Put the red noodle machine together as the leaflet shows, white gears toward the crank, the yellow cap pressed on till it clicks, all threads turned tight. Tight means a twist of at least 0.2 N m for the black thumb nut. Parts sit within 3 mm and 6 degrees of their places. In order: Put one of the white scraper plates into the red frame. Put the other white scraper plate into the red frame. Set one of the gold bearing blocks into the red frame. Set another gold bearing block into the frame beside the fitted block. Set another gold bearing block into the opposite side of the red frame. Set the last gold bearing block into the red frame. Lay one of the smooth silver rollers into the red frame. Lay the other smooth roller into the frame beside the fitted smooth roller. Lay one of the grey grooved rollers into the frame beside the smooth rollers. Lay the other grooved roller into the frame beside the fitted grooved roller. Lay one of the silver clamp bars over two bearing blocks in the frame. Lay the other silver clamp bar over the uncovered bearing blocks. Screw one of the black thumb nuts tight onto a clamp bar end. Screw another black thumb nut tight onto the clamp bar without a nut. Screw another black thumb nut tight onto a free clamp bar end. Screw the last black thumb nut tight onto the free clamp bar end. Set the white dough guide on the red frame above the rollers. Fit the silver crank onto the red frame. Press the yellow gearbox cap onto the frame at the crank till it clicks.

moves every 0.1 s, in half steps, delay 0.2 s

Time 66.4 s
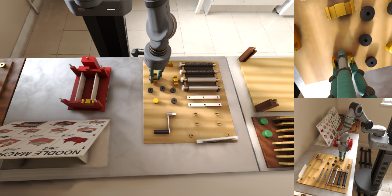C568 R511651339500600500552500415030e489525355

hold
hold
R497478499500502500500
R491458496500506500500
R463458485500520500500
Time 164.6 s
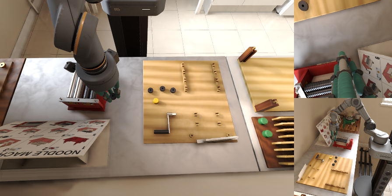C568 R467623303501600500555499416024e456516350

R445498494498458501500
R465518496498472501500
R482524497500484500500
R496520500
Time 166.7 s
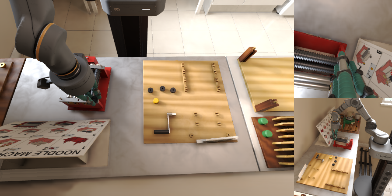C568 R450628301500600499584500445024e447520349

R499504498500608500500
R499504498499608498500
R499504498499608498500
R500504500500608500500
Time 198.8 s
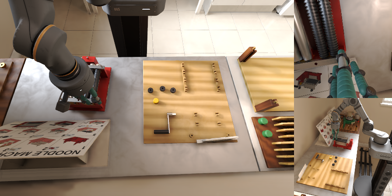C568 R449628301500600499584500554034e451516345

R515466505500486500500
R533480508500468500500
R548496513501454502504
R556504515501446502500
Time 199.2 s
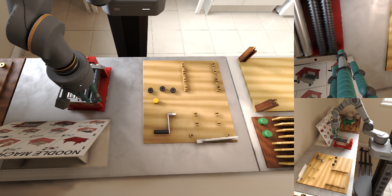C568 R451623302500600499580500561034e452514348

R556506515500444500500
R556506515500444500500
R556506515500442500500
R559508515502442499500
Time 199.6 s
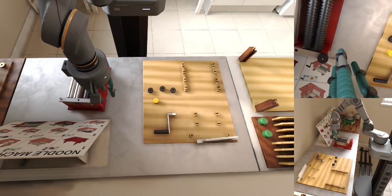C568 R463624305500600499549501587038e458512350

R559508515502444499500
R556506515500444500500
R556506515500444500500
R556506515502444499500
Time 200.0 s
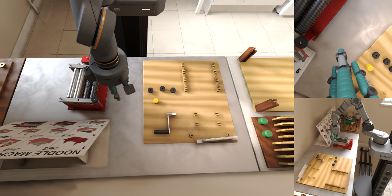C568 R476625308500600499507501600038e465512351

R556506515502442499500
R556506515499442498500
R556508515500444500500
R556506515502444499500
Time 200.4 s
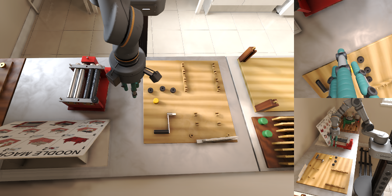C568 R489627311500600500463500593038e472512351

R558506514502444499500
R556508515500444500500e528510504
R559506515500444500500
R556506515502444499500
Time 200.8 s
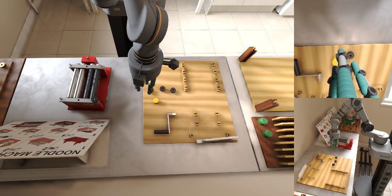C568 R501628315500600500427500569038e480513351

R558506514501442497500
R556508515499442498500
R556506515500444500500
R556506515500444500500
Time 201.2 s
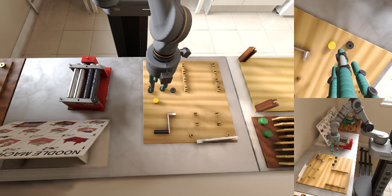C568 R514630318500600500405500531038e487515352

R556506515502444499500
R556506515502444499500
R552512515500448500500
R542524511499458498500
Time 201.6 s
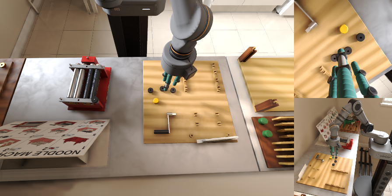C568 R526631321500600501401500488038e496517352

R528528506499472498500
R511522503
R503514501
hold
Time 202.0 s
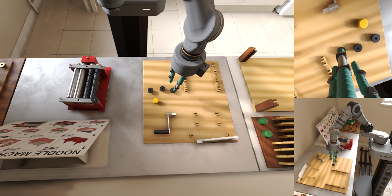C568 R534636323500600500408500461038e503521352

hold
hold
R499522498
R497546499
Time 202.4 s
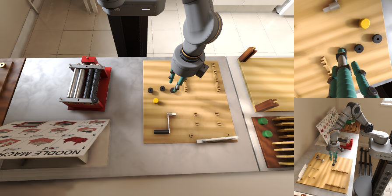C568 R534637323500600500408500462038e504522352

R497554499
R500548500
R500536500
R500524500
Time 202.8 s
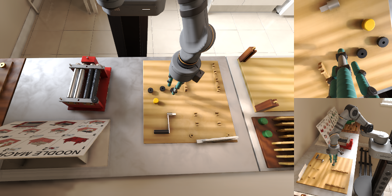C568 R534646323500600500408500462038e506526349

R500512500
R500504500
hold
R499500498500500500482
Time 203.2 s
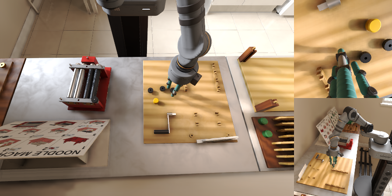C568 R534651323500600500408500462038e508530347

hold
R500500500
hold
hold
hold
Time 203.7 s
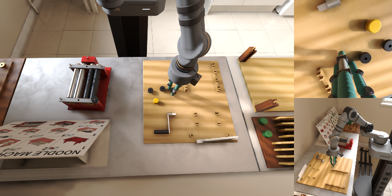C568 R534651323500600500408500462025e508530347

R500500500500500500494
hold
hold
hold
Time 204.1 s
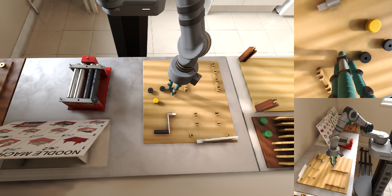C568 R534651323500600500408500462024e508530347

hold
R497476499500498500500
R493450500500496500500
R473432505500486500500
R450428510501476502500
R426440513503466501500
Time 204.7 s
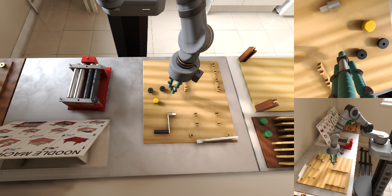C568 R533644323500600500409500459024e506526349

R408460515503456501500
R399474515500452500500
R396480518501450502500
R392484520501448502500
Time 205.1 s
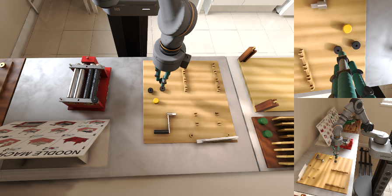C568 R515632326501600500424500435024e491516355

R392486520501448502500
R392486520501448502500
R393486517501448502500
R391486518501448502500
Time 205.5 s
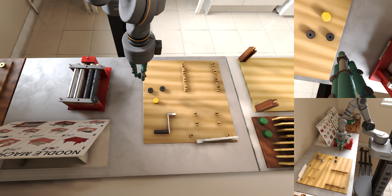C568 R492629330501600500455500411024e474510361

R391486518501448502500
R391486518500448500500
R393486517500448500500
R392486520501446502500
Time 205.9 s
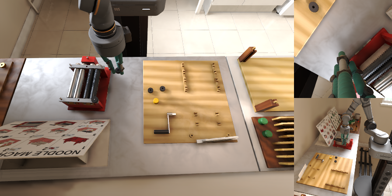C568 R468625334501600500493500400024e457506368

R392486520499446503500
R393486517498448501500
R393484517498448501500
R393484517498448501500
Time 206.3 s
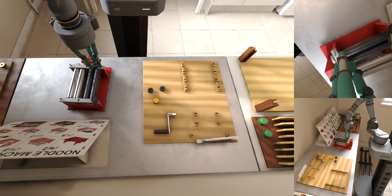C568 R444622338502600500532499405024e443505376

R396488518501448502500
R419504513501460502500
R446520508499474503500
R474524504499486503500
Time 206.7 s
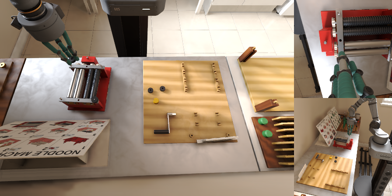C568 R421619342502600500565499424024e431505383

R494520501
hold
hold
hold
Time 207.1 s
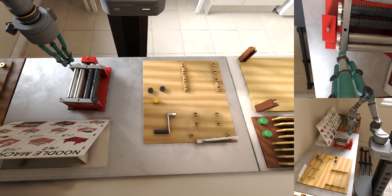C568 R416624343501600500571499430024e427507381

hold
R500502500498500501500
R500506500
R500514500498500501500
R500522500
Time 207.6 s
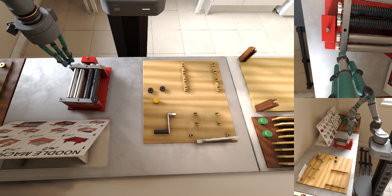C568 R416624343501600499571499430024e427507381

R501520502
R500514500
R500506500
hold
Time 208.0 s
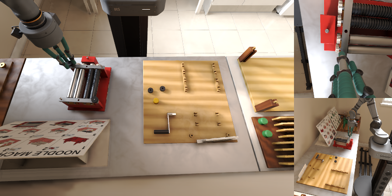C568 R416628343500600499571499430024e426508379

hold
R500504500500544500500
R500504500500590500500e501504497
R500504500502606499500
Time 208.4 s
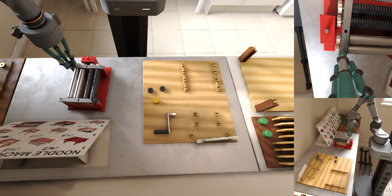C568 R416628343500600498568499427024e426509379

R500504500502608499500
R500504500502608499500
R500504500499608498500
R500504500499608498500
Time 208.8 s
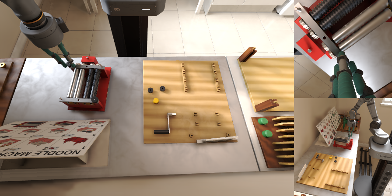C568 R416628343499600499496499400024e427508378

R500504500501608497500
R500504500501608497500
R500504500502608499500
R500504500502608499500
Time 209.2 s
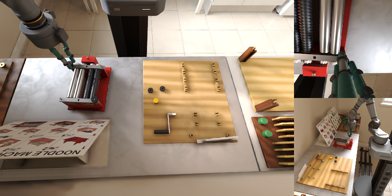C568 R416628343500600499425499434024e427508377

R500504500499608498500
R500504500499608498500
R500502500502608499500
R500502500502608499500
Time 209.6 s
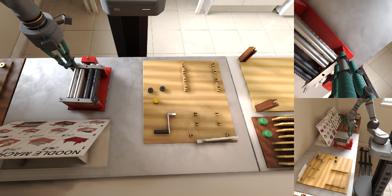C568 R416628343500600499400500509024e429507375

R500502500499608498500
R500502500499608498500
R500502500500608500500e501500497
R500502500502608499500
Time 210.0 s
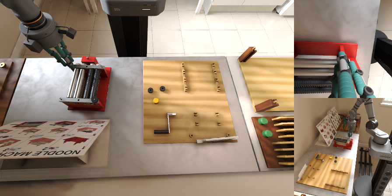C568 R416628343500600499438501578024e430507374

R500502500499608498500
R500502500500608500500
R500502500500606500500
R500502500500606500500
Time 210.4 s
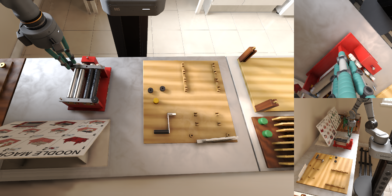C568 R416629343500600499515501599024e431506373

R500502500502606499500
R500502500501606497500
R500502500499606498500
R500502500500606500500
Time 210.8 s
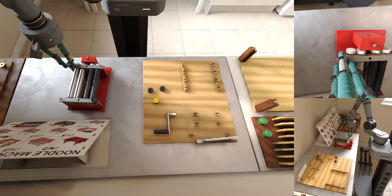C568 R416629343500600499582500557024e433506371

R500502500502600499500
R500500500502562499500
R500500500500522500500
hold
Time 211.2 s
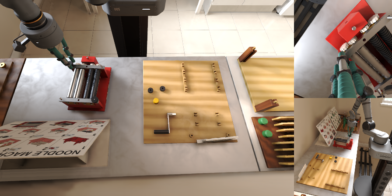C568 R416629343500600499599500486024e435506369

hold
R500500500500500500510
R500500500500492500509
R500500500500454500500
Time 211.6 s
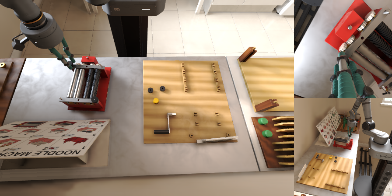C568 R416629343500600499598500482024e436506369

R500500500500412500500
R500500500500394500500
R498500501500392500500
R500500500498392501500
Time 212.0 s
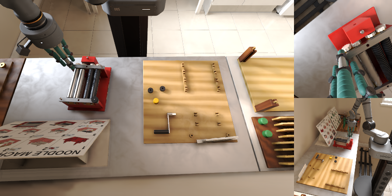C568 R416629343500600499596500527033e435506370

R500502500498392501500
R501500502500392500500e486502511
R500500500500390500500
R498500501500390500500
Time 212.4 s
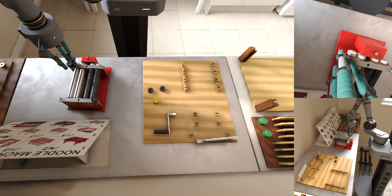C568 R416629343500600499546501589033e433506371

R500500500500392500500
R502500499500392500500
R500500500500392500500
R500500500499392498500
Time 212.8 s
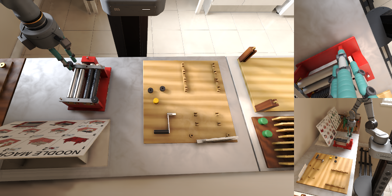C568 R416629343500600500465500594033e431506373

R500500500499392498500
R500500500500392500500
R500500500500392500500
R500500500500390500500
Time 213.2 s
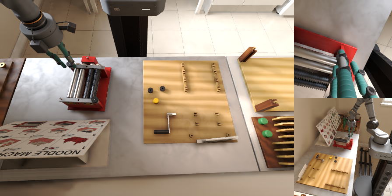C568 R416629343500600500407501538033e429507374

R499500498498390501500
R499502498498392501500
R500502500500392500500
R500500500500392500500
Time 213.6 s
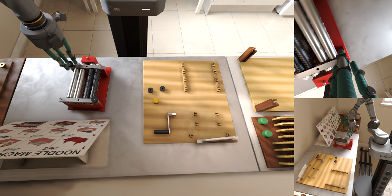C568 R416629343500600499410500457033e428507376

R500498500500390500500
R500500500501390502500
R500500500501392502500
R500500500500392500500
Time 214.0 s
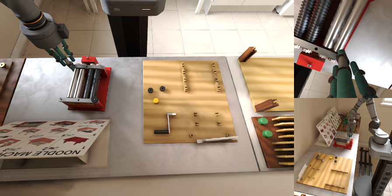C568 R416629343500600499471499404033e427508377

R498500501500400500487
R498500501498438501500
R500500500500478500500
R500500500500498500500
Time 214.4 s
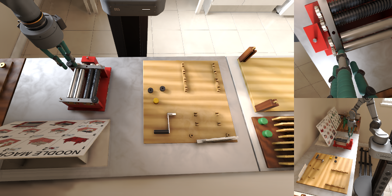C568 R416629343500600499544500410030e427509378

R500500500500510500500
R500500500500546500500
R500500500500586500494
R500500500500604500500e499500503
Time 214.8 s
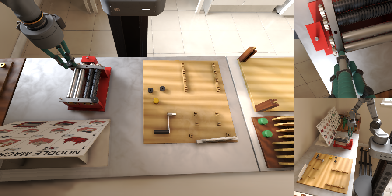C568 R416629343500600499541499409025e426509378

R500500500499608498500
R498500501499608498500
R500500500501608497500
R500500500502608499500
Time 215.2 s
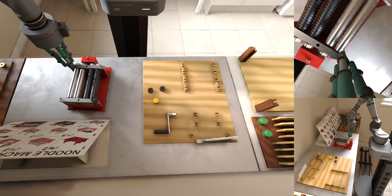C568 R416629343499600499475499403024e427509377

R500500500500608500500
R500500500500608500500
R500500500499608498500
R500500500499608498500
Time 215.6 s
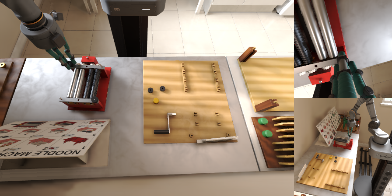C568 R416629343500600500408500462024e427508376

R500500500500608500500
R500498500502608499500
R500498500499608498500
R500498500499606498500
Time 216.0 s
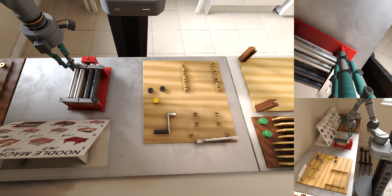C568 R416629343500600500409500542024e429507375

R500498500500606500500
R500498500500608500500
R500498500500608500500
R500498500502608499500
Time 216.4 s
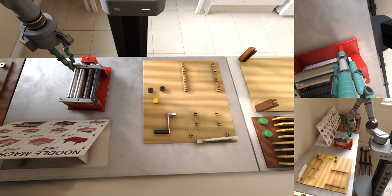C568 R416629343500600499468501595024e430507373

R500498500501608497500
R500498500500608500500
R500498500500608500500
R500498500500608500500
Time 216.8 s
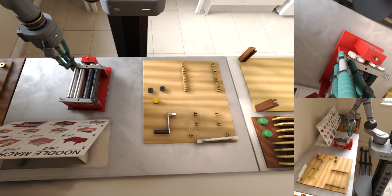C568 R416629343501600499548500588024e432506371

R500498500500608500500
R500498500500606500500e506500499
R500498500500606500500
R500498500499608498500
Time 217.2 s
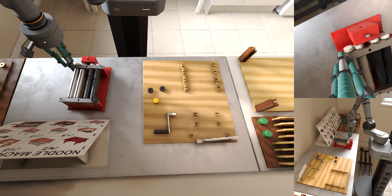C568 R416629343500600499597500525024e434506370

R500498500501600497500
R500498500502562499500
hold
hold
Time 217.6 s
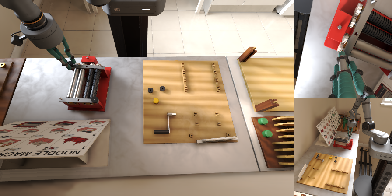C568 R416629343500600499588499452024e436506369

R501498502500500500500
hold
R500498500500500500510
R500498500500500500509
R500498500500494500500
R501500502500456500500e504500500
